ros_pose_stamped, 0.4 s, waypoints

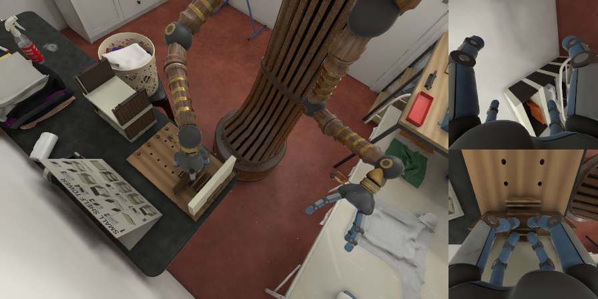R 648 150 876, 0 0 -100, -86 51 0, 31, tips 0 -25 179, 25 0 179, 0 26 179, -26 0 178. L 380 664 999, 81 14 -57, -40 -59 -70, 195, tips 0 110 179, 110 0 179, 0 -110 179, -110 0 179. Base. Camera 823 462 1803, -34 -29 -90, -80 60 10
right_pose: {position: {x: 0.6476, y: 0.1500, z: 0.8765}, orientation: {x: 0.495, y: -0.869, z: 0.000, w: 0.003}}
right_gripper: {position: 0.0311}
right_thumb: {thumb_x: 0.0000, thumb_y: -0.0246, thumb_z: 0.1788}
right_index: {index_x: 0.0253, index_y: 0.0001, index_z: 0.1789}
right_middle: {middle_x: -0.0002, middle_y: 0.0261, middle_z: 0.1788}
right_ring: {ring_x: -0.0265, ring_y: 0.0002, ring_z: 0.1784}
left_pose: {position: {x: 0.3799, y: 0.6645, z: 0.9993}, orientation: {x: -0.806, y: 0.370, z: -0.380, w: 0.262}}
left_gripper: {position: 0.1954}
left_thumb: {thumb_x: 0.0000, thumb_y: 0.1098, thumb_z: 0.1788}
left_index: {index_x: 0.1098, index_y: 0.0000, index_z: 0.1788}
left_middle: {middle_x: 0.0000, middle_y: -0.1098, middle_z: 0.1788}
left_ring: {ring_x: -0.1098, ring_y: 0.0000, ring_z: 0.1788}
base: {forward: 0.0000, left: 0.0000, turn_left: 0.000}

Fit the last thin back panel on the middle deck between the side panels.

right_pose: {position: {x: 0.6476, y: 0.1495, z: 0.8633}, orientation: {x: 0.495, y: -0.869, z: 0.000, w: 0.001}}
right_gripper: {position: 0.0222}
right_thumb: {thumb_x: 0.0000, thumb_y: -0.0201, thumb_z: 0.1768}
right_index: {index_x: 0.0189, index_y: 0.0001, index_z: 0.1764}
right_middle: {middle_x: -0.0002, middle_y: 0.0194, middle_z: 0.1765}
right_ring: {ring_x: -0.0204, ring_y: 0.0002, ring_z: 0.1760}
left_pose: {position: {x: 0.3799, y: 0.6641, z: 0.9996}, orientation: {x: -0.806, y: 0.371, z: -0.380, w: 0.263}}
left_middle: {middle_x: 0.0000, middle_y: -0.1099, middle_z: 0.1788}
